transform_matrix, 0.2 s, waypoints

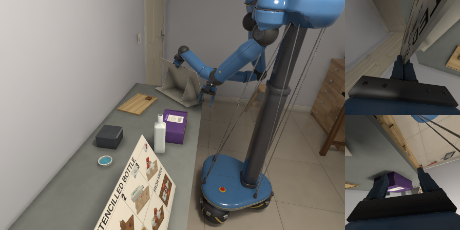R 305 -46 95, 21 58 -79, -94 33 0, 76. L 540 -286 262, 24 -69 -68, 53 68 -50, 7. Base. Camera 322 1305 773, 13 -85 -51, -98 -18 5
right matrix: -0.261 -0.943 0.206 0.305 -0.740 0.333 0.584 -0.046 -0.619 0.000 -0.785 0.095; gripper: 0.076
left matrix: -0.811 0.533 0.241 0.540 0.245 0.683 -0.688 -0.286 -0.531 -0.499 -0.684 0.262; gripper: 0.007
base: 0.000 0.000 0.000

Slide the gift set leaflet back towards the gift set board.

right matrix: -0.261 -0.943 0.206 0.304 -0.740 0.333 0.584 -0.046 -0.619 0.000 -0.785 0.095
left matrix: -0.774 0.611 0.166 0.544 0.330 0.613 -0.718 -0.278 -0.540 -0.501 -0.676 0.262; gripper: 0.000
